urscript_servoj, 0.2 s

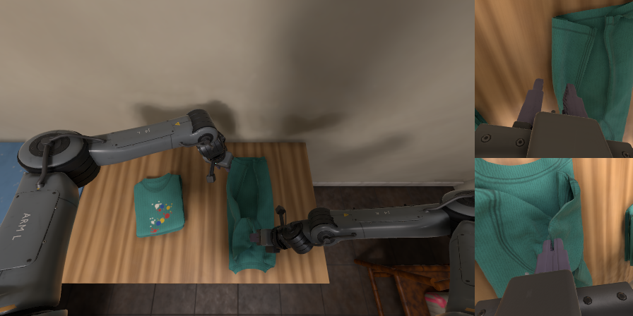R joints 66 48 -122 127 -21 -26 -39, 228 -63 66, 0 54 -84, 0 84 54, 3. L joints 80 21 -102 87 -66 -7 135, 492 54 122, 3 -14 -99, -34 -93 12, 30. Torso joints 646. Base. Head 0 66. Camera 220 0 816, 41 0 -91, 0 -100 0
servoj([1.1432, 0.8306, -2.1298, 2.2192, -0.3658, -0.4505, -0.6770]) # right
rq_move(248) # right
servoj([1.4013, 0.3609, -1.7825, 1.5151, -1.1509, -0.1138, 2.3613]) # left
rq_move(173) # left
set_torso([0.646])
set_base([0.000, 0.000, 0.0000])
set_head([-0.0003, 1.1501])

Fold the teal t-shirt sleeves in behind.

servoj([1.1184, 0.8787, -2.1425, 2.1976, -0.3056, -0.3934, -0.7607]) # right
rq_move(254) # right
